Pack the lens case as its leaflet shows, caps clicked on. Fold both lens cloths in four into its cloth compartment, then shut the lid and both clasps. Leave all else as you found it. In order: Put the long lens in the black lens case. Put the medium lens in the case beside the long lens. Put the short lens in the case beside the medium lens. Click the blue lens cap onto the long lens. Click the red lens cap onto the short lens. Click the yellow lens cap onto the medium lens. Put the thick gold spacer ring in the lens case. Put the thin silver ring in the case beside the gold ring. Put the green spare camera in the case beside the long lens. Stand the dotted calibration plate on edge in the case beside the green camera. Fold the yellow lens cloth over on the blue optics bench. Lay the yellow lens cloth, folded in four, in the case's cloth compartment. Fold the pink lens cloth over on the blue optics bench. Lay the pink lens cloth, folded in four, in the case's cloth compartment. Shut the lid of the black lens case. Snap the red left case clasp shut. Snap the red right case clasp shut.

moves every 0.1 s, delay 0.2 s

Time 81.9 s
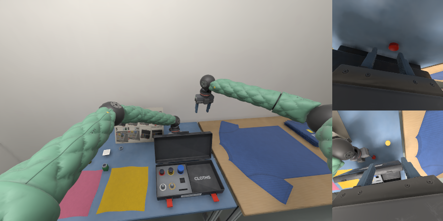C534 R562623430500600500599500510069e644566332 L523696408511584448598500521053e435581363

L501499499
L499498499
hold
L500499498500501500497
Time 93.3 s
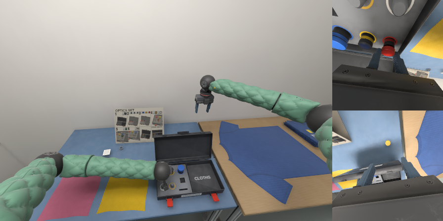C534 R562623431500600500599500510069e645567333 L493693366498584555400500496033e371624326

hold
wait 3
L499500499e502497503
L499501499
L499502499
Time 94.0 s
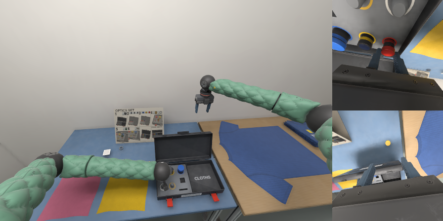C534 R562623431500600500599500510069e645567333 L493694366498584555400500496033e371624326

L500502499
L499503499
L499504499
L499504499
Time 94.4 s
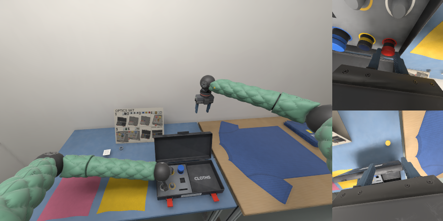C534 R562623431500600500599500510069e645567334 L493695366498584555400500496034e371624327

L499504499
hold
hold
hold
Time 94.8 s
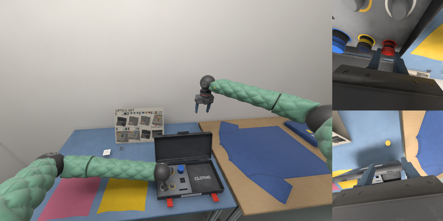C534 R562623431500600500599500510069e645567334 L493696366498584555400500496033e371625326

L499499498
L499498498
L499498498
hold
L499499498
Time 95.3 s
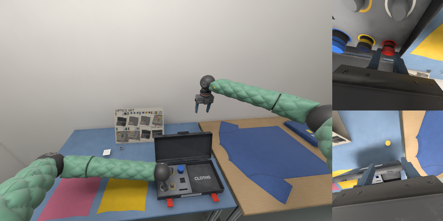C534 R562623431500600500599500510069e645567334 L493696366498584555400500496033e371625326

L499500498
L499501498
L499502499
L499502499
